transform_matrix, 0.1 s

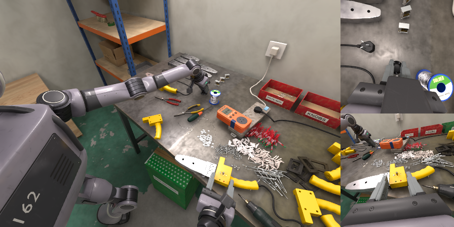R 591 81 797, 40 85 -33, 90 -43 -1, 50. L 612 620 776, 38 32 -87, 64 -77 0, 21. Camera 466 -133 1341, -7 71 -70, 100 1 -8
right matrix: 0.151 0.903 0.402 0.591 0.292 -0.429 0.855 0.081 0.944 -0.012 -0.329 0.797; gripper: 0.050
left matrix: 0.670 0.641 0.376 0.612 0.557 -0.768 0.317 0.620 0.492 -0.003 -0.871 0.776; gripper: 0.021

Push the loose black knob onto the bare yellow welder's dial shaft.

right matrix: 0.150 0.904 0.401 0.591 0.295 -0.428 0.854 0.081 0.944 -0.010 -0.331 0.796; gripper: 0.039
left matrix: 0.670 0.641 0.376 0.612 0.557 -0.768 0.316 0.620 0.491 -0.002 -0.871 0.796; gripper: 0.000
